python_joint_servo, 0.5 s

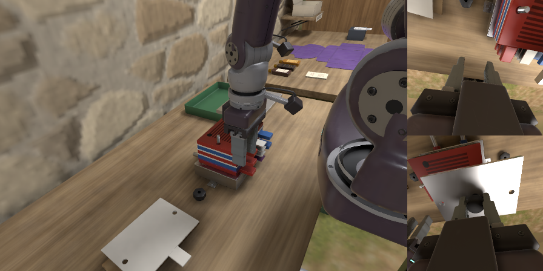R joints -14 9 32 110 1 30 13, 365 -109 1030, -1 0 -100, 0 -100 0, 31. L joints -26 7 40 118 -1 14 27, 293 76 979, 0 0 -100, 0 -100 0, 41. Torso joints 795. Base. Camera 109 478 1324, 49 -67 -56, -83 -55 -6
right.servo_j([-0.252, 0.152, 0.561, 1.918, 0.015, 0.518, 0.234])
right.gripper.move(0.031)
left.servo_j([-0.456, 0.128, 0.703, 2.068, -0.011, 0.245, 0.470])
left.gripper.move(0.041)
torso.move(0.795)
base.move(0.000, 0.000, 0.000)

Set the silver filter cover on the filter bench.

right.servo_j([0.113, -0.010, 0.621, 2.126, -0.007, 0.412, -0.112])
right.gripper.move(0.021)
left.servo_j([-0.625, 0.297, 0.663, 1.874, 0.007, 0.310, 0.621])
